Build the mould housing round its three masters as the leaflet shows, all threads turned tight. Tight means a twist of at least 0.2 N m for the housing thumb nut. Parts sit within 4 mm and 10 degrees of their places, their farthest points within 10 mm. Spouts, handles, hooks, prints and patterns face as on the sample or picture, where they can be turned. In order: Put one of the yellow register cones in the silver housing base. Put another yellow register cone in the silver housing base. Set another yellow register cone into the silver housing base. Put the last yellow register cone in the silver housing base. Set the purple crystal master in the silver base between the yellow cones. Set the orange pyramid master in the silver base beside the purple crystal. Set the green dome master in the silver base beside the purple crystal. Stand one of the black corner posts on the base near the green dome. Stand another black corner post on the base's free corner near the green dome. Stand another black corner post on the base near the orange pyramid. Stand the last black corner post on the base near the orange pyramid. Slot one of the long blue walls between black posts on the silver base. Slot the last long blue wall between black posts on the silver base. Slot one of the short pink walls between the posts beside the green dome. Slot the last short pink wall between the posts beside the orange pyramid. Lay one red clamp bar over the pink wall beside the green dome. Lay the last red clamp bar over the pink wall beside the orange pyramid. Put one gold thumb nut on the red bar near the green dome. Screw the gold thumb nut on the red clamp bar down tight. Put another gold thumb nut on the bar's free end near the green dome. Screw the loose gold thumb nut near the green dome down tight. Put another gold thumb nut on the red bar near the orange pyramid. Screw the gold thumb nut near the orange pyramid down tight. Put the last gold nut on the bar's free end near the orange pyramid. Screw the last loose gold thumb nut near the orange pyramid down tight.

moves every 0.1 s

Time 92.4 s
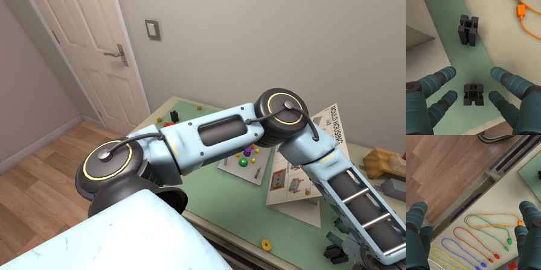C545 R627584214500600500465500594112t519434631i519566631m481566631r481434631e588524148 L599628274537587533566500425042t519529631i519471631m481471631r481529631e533550310 E556545

L499518500t500491498i500515497m500514497r500485496
L498515500t500497500i500504500m500505499r500495499
L498510499t500502501i500496501m500497501r500504501
L498507500m500494502r500508502
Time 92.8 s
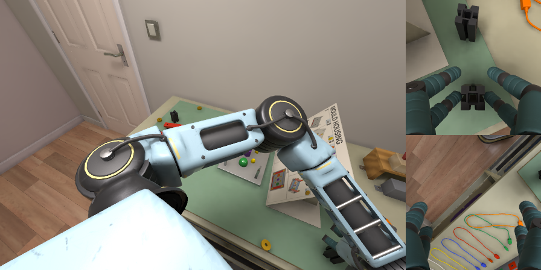C545 R627584214500600500465500594112t519434631i519566631m481566631r481434631e588524148 L598634274537587533566500425035t519526631i519475631m481475631r481524631e534553309 E556545

Li500495501m500495501
Lt500501500m500498500r500502500
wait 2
Lm500509500r500491500
hold
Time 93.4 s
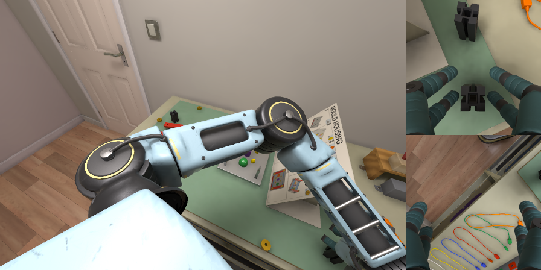C545 R627584214500600500465500594112t519434631i519566631m481566631r481434631e588524148 L598634274537587533566500425039t519528631i519472631m481474631r481526631e534554309 E556545

Lm500509500r500491500
Lm500506500r500493500
Lm500510499r500490499
Lm500511499r500490499
Lr500488497
Lm500510498r500486496
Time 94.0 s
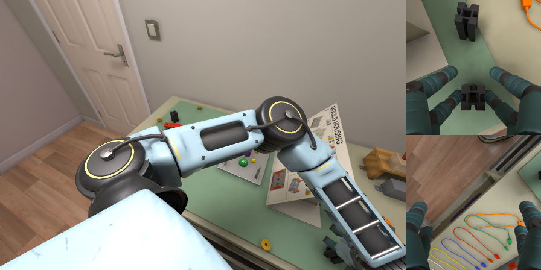C545 R627584214500600500465500594112t519434631i519566631m481566631r481434631e588524148 L599634274537587533566500425039t519528631i519472631m481479633r481521633e534554309 E556545

hold
Lr500485495
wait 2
L499494500
L499486500
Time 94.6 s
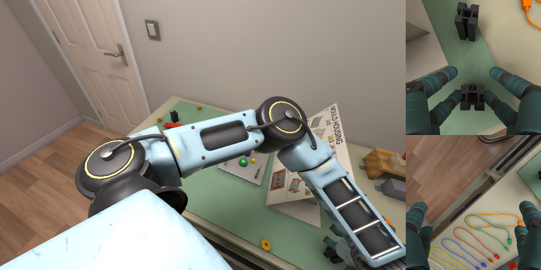C545 R627584214500600500465500594112t519434631i519566631m481566631r481434631e588524148 L598634274537587533566500425039t519528631i519472631m481478633r481520632e534553309 E556545

L499475500
L498468500
L498469500
L499475501
